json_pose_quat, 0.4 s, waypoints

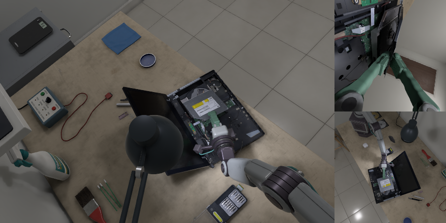R 355 -540 810, 20 -92 -34, 7 -34 94, 0. Camera 372 -196 1590, 17 -42 -89, -98 -3 -17
{"arm": {"position": [0.355, -0.540, 0.810], "rotation": [0.569, 0.815, 0.085, 0.064], "gripper": 0.000}}

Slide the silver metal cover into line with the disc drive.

{"arm": {"position": [0.354, -0.537, 0.789], "rotation": [0.566, 0.817, 0.086, 0.063]}}
